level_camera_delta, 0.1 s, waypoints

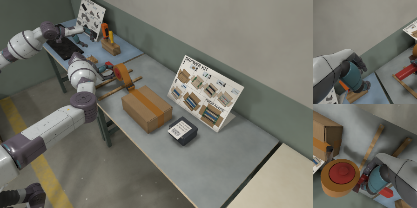R -285 867 1183, 85 8 51, -3 99 -11, 15, tips 20 39 153, 30 75 155, 6 74 154. L -461 736 1325, 42 86 29, -71 50 -49, 36, tips 21 -30 153, 30 -86 154, 6 -86 154. Base. Camera 1009, 0 71 70, 100 0 0

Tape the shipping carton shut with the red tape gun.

R499498499499500499485t497535485i499479492m500482490 L500499500500500500501t500500500i500499500m499500500 B500500500
